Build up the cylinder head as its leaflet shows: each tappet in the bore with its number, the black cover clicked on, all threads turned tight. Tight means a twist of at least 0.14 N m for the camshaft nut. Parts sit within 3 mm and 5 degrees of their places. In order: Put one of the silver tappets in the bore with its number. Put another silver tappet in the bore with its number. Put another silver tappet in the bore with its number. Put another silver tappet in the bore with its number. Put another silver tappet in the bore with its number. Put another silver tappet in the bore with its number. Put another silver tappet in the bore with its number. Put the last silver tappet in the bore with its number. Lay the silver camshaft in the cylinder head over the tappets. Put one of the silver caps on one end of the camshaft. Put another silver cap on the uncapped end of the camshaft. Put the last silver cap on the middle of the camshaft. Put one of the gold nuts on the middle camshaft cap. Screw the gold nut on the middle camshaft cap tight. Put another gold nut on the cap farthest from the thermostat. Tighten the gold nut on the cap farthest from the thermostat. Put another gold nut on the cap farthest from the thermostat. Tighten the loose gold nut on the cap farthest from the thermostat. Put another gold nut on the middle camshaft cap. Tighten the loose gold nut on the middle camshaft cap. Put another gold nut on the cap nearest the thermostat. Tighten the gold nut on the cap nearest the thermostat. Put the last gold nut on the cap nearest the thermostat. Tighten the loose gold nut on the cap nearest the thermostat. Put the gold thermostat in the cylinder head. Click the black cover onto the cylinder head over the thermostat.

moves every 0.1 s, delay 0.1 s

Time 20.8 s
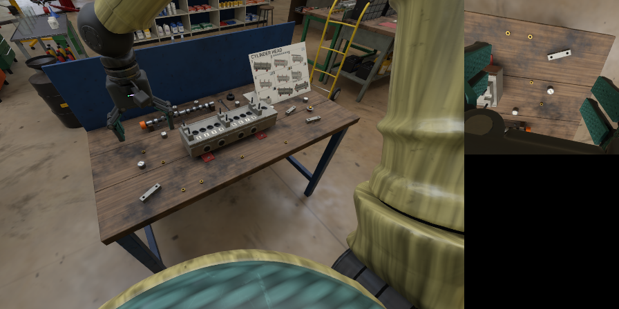C547 R440582350501600499407500462112e540462324

hold
R495506504500494500500
R487517510500485500484
R480529517500477500500
R475537522500471500477e479533541
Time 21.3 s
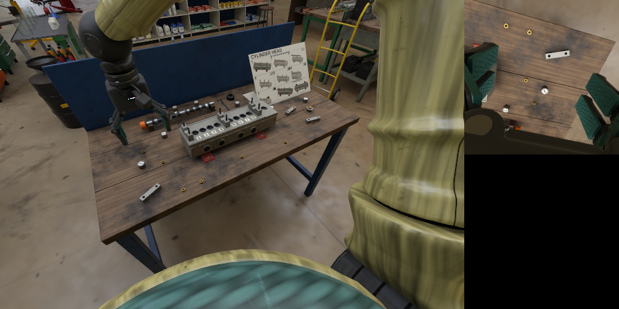C547 R436587353501600499414500448096e538465329

R473541523500468500500e477539543
R473543524501466500478e476542541
R472544524501466501500
R471543523501466501478
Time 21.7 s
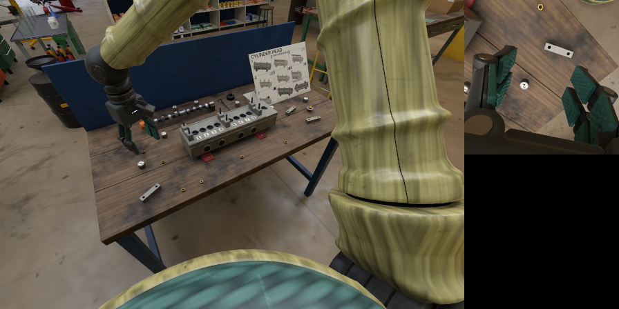C547 R425605363501600499449500414063e527482346

R472544524501466501500
R472544524501466501500e478549530
R472544524501466501500e478551527
R472544524501466501500e477550523
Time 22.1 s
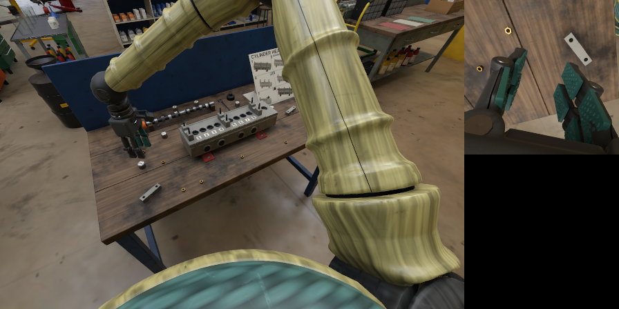C547 R411626375501600499504499400047e514508363

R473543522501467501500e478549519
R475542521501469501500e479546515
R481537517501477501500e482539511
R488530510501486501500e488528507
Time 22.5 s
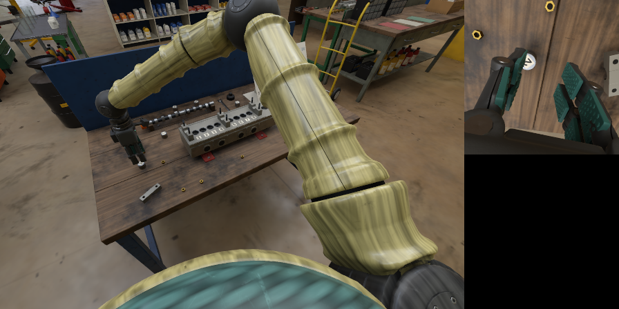C547 R401643383500600499544499410047e507524369

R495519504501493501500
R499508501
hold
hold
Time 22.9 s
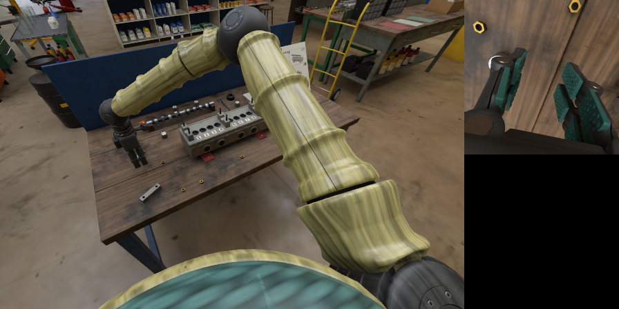C547 R399650385500600500552500414047e504532371

hold
R493498507
R485496515
R480497520
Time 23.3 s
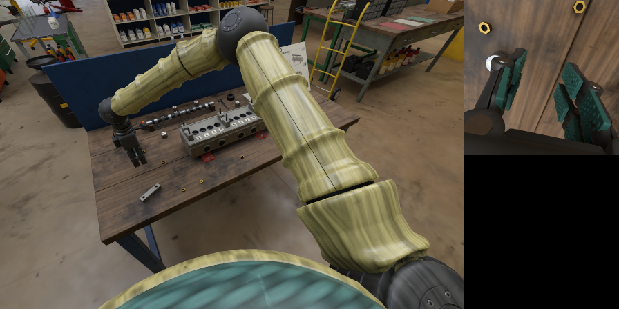C547 R397649387499600500552500414047e503533371

R479500522
R482501519501500500500e483515498
R486502514e487514499
R492502508501501500500
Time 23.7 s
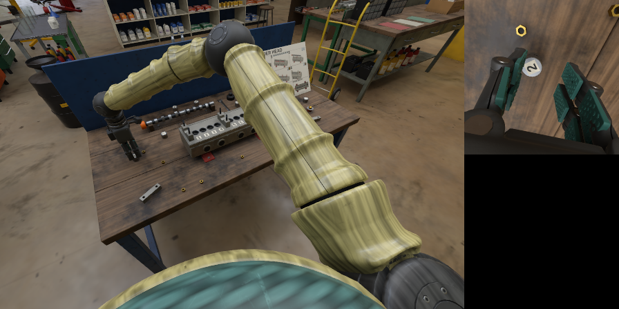C547 R388649396500600500552500414047e495540370

hold
hold
hold
R499508500
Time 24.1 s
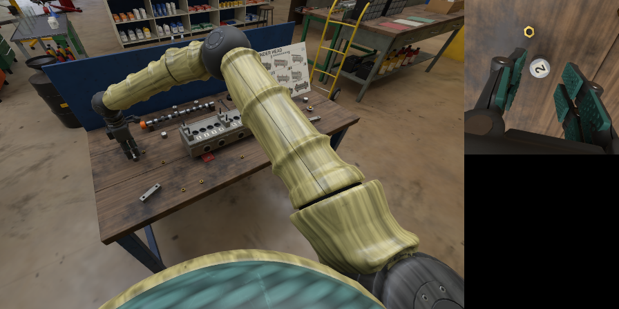C547 R388650397500600500551500414047e494541370

R498516500
R498518500
R499513501
R500507500
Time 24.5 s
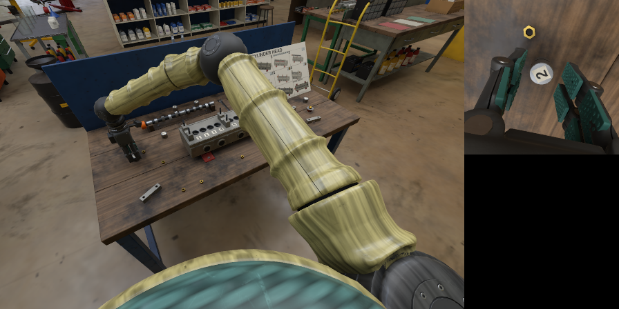C547 R387656397500600500551500414047e492544370

hold
hold
R500500499500500500476
hold
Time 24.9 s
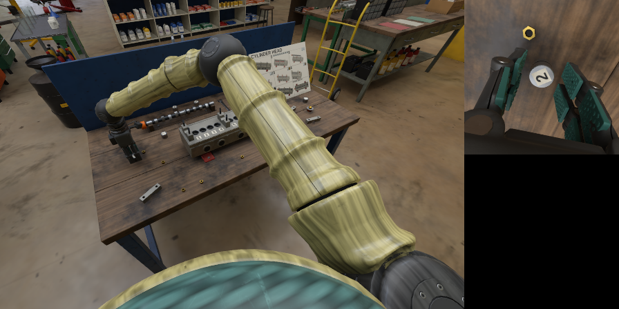C547 R387657397500600500551500414047e492545370

hold
hold
R500500500
hold
R500500500500500500495
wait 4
R500490500
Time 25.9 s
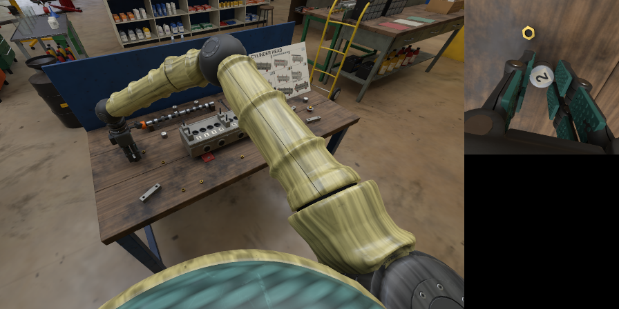C547 R387657397500600500551500414027e492545370

R501479500e506489500
R504466501e510482500
R509458502e516476500
R518452505e525470501
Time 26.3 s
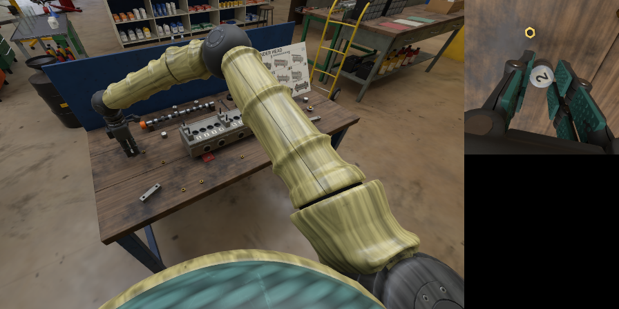C547 R388646398500600501551501414027e494540370

R529451508e533468502
R539454511e542469503
R547460513e547472504
R551467514e550476504
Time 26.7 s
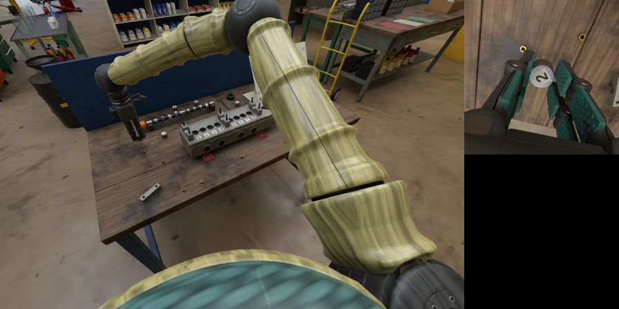C547 R402626401499600501551501414027e509526371

R553472515e551481503
R555475515e552483501
R557476516e552485499
R557476516e552487497
